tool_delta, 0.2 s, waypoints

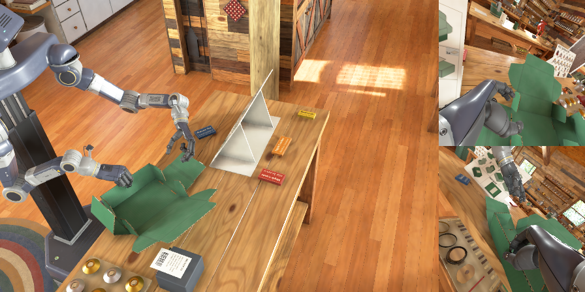R -468 1113 1063, 30 96 1, 95 -30 2, 0, tips 24 42 124, 21 56 125, 4 49 120, -10 40 66, -22 39 59. L -260 1023 1121, -51 48 -71, -85 -19 48, 54, tips 15 -13 124, 24 -81 125, 6 -82 125, -10 -40 66, -22 -39 60. Base. Camera 1169, -6 66 75, 100 9 0

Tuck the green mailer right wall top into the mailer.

R500500500500500500500t494517493i499486494m500501501r500501501l501500501 L497488506492476512501t500500500i500500500m500500500l500500500 B500500500
